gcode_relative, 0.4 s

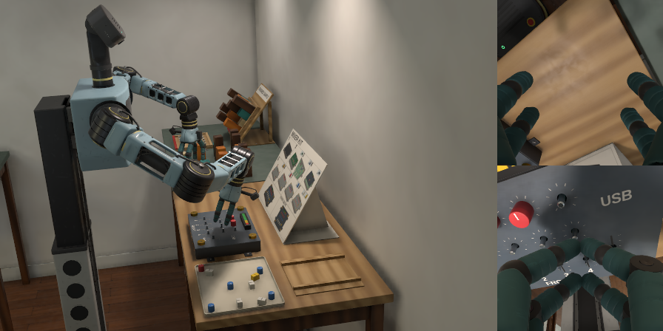R 380 -92 90, -33 7 -94, -27 -96 3, 0, tips 18 -7 129, 19 7 130, -19 8 130, -19 -5 130. L 329 334 156, 0 0 -100, 60 80 0, 80, tips 19 48 131, 19 -48 131, -19 -47 131, -19 47 131. Base. Camera 182 -1826 902, 16 93 -34, 98 -18 -4

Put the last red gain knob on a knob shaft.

T1 G91 G1 X-58.2 Y-96.7 Z-4.2 A0.9 B-0.2 C20.2 S28.5
T1 M100 (thumb) 0.0 -16.0 1.4
T1 M100 (index) 0.0 17.5 1.7
T1 M100 (middle) 0.0 16.9 1.6
T1 M100 (ring) 0.0 -18.9 1.9
T2 G91 G1 X0.0 Y-0.7 Z0.2 A0.0 B0.0 C0.0 S80.3
